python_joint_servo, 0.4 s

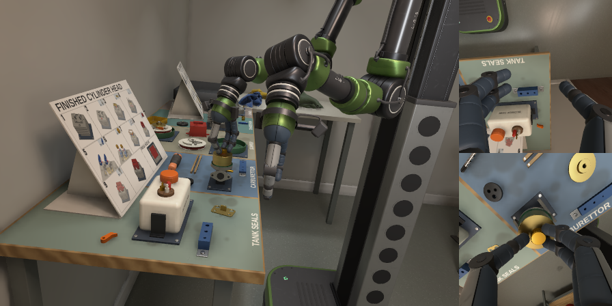R joints -43 20 74 9 -59 165, 482 174 119, -4 -5 -100, -55 -83 7, 17, tips 0 -17 144, 12 17 147, -12 17 146. L joints 37 -4 113 -27 -79 -139, 371 502 176, 0 0 -100, 17 99 0, 68, tips 0 43 145, 12 -42 147, -12 -42 147. Torso joints 808. Base. Camera 443 1057 426, 2 -94 -34, -99 -5 9
right.servo_j([-0.754, 0.347, 1.298, 0.160, -1.030, 2.873])
right.gripper.move(0.017)
right.move_thumb(0.000, -0.017, 0.144)
right.move_index(0.012, 0.017, 0.147)
right.move_middle(-0.012, 0.017, 0.146)
left.servo_j([0.648, -0.070, 1.978, -0.466, -1.374, -2.426])
left.gripper.move(0.068)
left.move_thumb(0.000, 0.043, 0.145)
left.move_index(0.012, -0.042, 0.147)
left.move_middle(-0.012, -0.042, 0.147)
torso.move(0.808)
base.move(0.000, 0.000, 0.000)

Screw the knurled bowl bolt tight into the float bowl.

right.servo_j([-0.715, 0.374, 1.258, 0.419, -1.148, 2.388])
right.gripper.move(0.016)
right.move_thumb(0.000, -0.016, 0.144)
right.move_index(0.012, 0.017, 0.146)
right.move_middle(-0.012, 0.016, 0.146)
left.gripper.move(0.069)
left.move_index(0.012, -0.043, 0.147)
left.move_middle(-0.012, -0.043, 0.147)
